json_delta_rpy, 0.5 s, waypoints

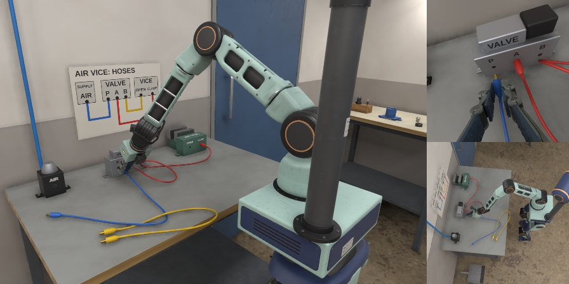R 716 142 55, 67 1 -74, 1 -100 0, 15. Base. Camera -303 623 540, 69 -65 -32, -68 -73 1

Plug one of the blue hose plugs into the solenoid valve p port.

{"arm": {"position": {"x": 10.6, "y": -0.3, "z": 0.1}, "rotation": {"roll": -0.2, "pitch": 0.7, "yaw": -0.5}, "grip": 0.00}}
